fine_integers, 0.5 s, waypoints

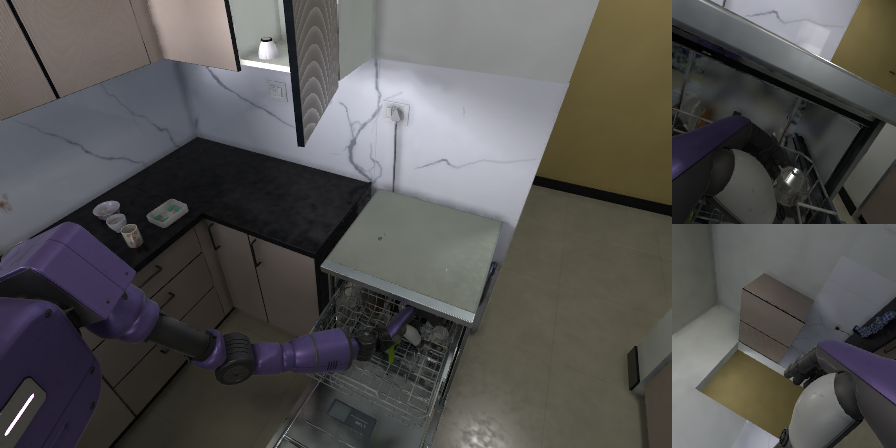R 651 -106 1442, 12 98 17, 99 -13 2, 168, tips 26 -19 216, 37 182 218, 7 183 219, -22 184 213, -49 181 180. L 981 751 627, 88 -6 -48, -12 -99 -10, 59, tips 26 -37 218, 42 -123 220, 11 -122 220, -17 -70 116, -37 -69 104. Camera 680 -138 1949, -8 76 -65, 100 8 -2
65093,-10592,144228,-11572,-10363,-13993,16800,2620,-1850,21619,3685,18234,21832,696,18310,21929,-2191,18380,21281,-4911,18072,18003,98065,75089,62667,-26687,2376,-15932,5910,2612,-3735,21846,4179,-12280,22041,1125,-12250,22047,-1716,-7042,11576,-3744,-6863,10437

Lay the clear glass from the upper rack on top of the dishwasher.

65124,-10592,144214,-11568,-10369,-13997,16800,2613,-1849,21619,3689,18233,21832,691,18310,21930,-2195,18379,21282,-4913,18070,18005,97213,75523,63732,-26461,2972,-15817,4219,2830,-6859,21108,4048,-11165,21665,1071,-10771,21411,-1705,-7035,10642,-3602,-7051,9621
